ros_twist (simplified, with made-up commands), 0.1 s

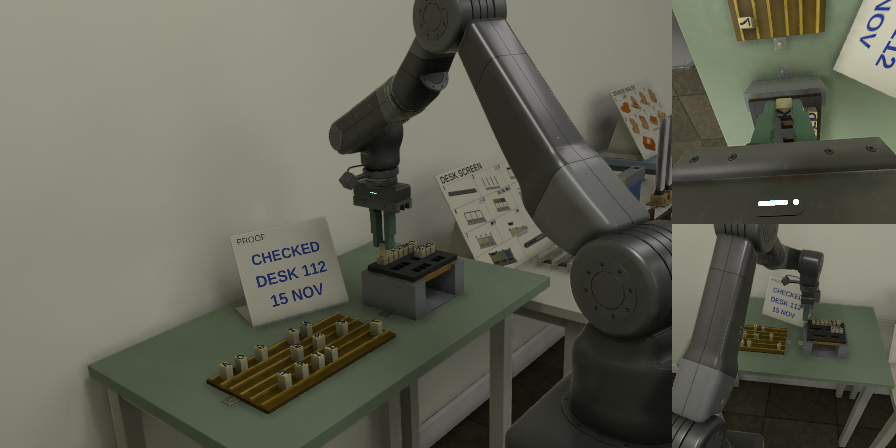R 632 -220 157, 0 0 -100, 100 -1 0, 19. Base. Camera -202 784 609, 66 -69 -30, -73 -68 -6

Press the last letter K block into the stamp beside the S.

twist: {linear: {x: 0.002, y: -0.224, z: -0.011}, angular: {x: 0.00, y: 0.00, z: 0.00}}
gripper: {position: 0.000}
cmd_vel: {linear: {x: 0.000, y: 0.000}, angular: {z: 0.00}}
